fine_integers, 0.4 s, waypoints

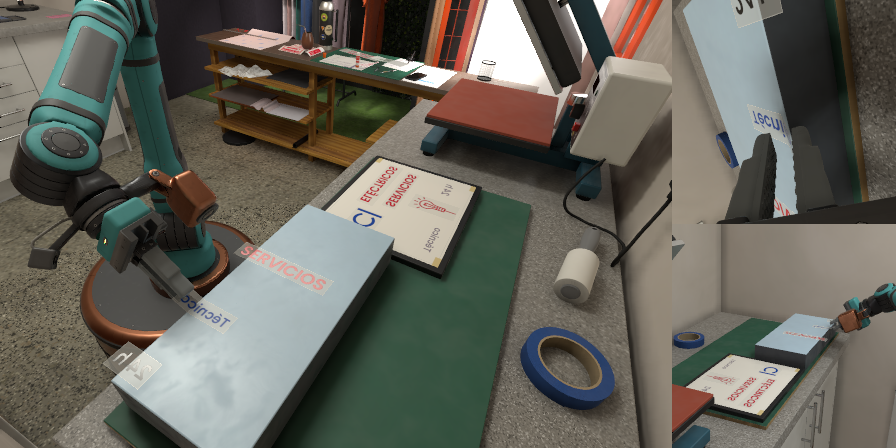R 413 -507 92, 76 -28 -59, -55 20 -81, 14. Camera 652 -794 474, -9 77 -63, 98 16 5
41264,-50661,9159,-13862,19729,-10081,1354

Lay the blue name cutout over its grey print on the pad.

41421,-50744,9155,-13901,19786,-10001,0
